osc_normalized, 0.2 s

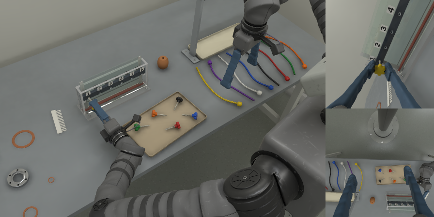R 327 -94 376, 0 0 -100, -6 100 0, 124. L 710 192 95, 99 -14 0, -3 -20 -98, 22. Camera -41 622 1118, 44 -46 -77, -69 -72 5

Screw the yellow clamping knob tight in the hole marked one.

[0.000, 0.000, 0.000, 0.000, 0.000, 0.000, -1.00, -0.003, 0.005, -0.002, 0.494, -0.065, -0.006, 0.40]
